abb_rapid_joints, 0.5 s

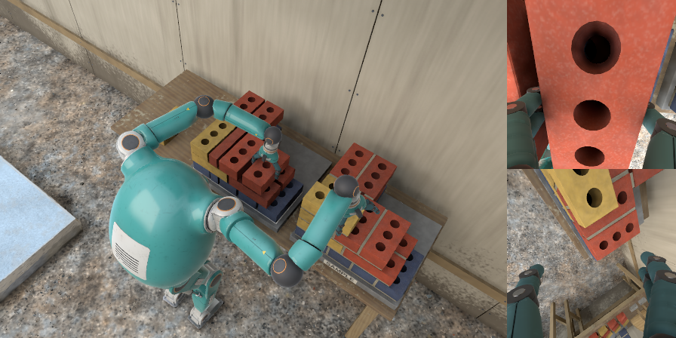R joints 101 134 -60 105 -79 97 -155, 310 -596 466, 26 -26 -93, 85 -39 35, 126, tips 0 -75 146, 12 74 147, -12 74 147. L joints 119 14 -85 70 -79 86 -10, 452 -128 215, 0 7 -100, -1 -100 -7, 96, tips 0 60 146, 12 -53 147, -12 -53 147. Torso joints 436. Base. Camera -493 -709 1704, 49 34 -80, 60 -80 4
T_ROB_R: MoveAbsJ [101.4,133.7,-60.1,104.9,-78.6,97.2,-154.9], vmax, fine, tool0;
T_ROB_R: g_MoveTo 126.1;
T_ROB_R: Set_thumb [0.0,-74.9,145.6];
T_ROB_R: Set_index [11.5,73.6,146.7];
T_ROB_R: Set_middle [-11.5,73.6,146.7];
T_ROB_L: MoveAbsJ [118.5,13.6,-84.7,70.2,-79.4,85.9,-10.2], vmax, fine, tool0;
T_ROB_L: g_MoveTo 96.2;
T_ROB_L: Set_thumb [0.0,60.2,145.6];
T_ROB_L: Set_index [11.5,-53.2,146.9];
T_ROB_L: Set_middle [-11.5,-53.1,146.8];
Set_torso [436.5];
Set_base [0.0,0.0,0.0];

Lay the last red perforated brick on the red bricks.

T_ROB_R: MoveAbsJ [101.5,133.9,-60.2,105.2,-78.5,97.1,-154.8], vmax, fine, tool0;
T_ROB_L: MoveAbsJ [118.3,13.7,-84.8,70.8,-79.7,85.5,-9.7], vmax, fine, tool0;
T_ROB_L: g_MoveTo 81.4;
T_ROB_L: Set_thumb [0.0,20.9,142.7];
T_ROB_L: Set_index [11.5,-22.6,144.0];
T_ROB_L: Set_middle [-11.5,-22.5,143.9];
Set_base [0.0,-0.2,0.0];
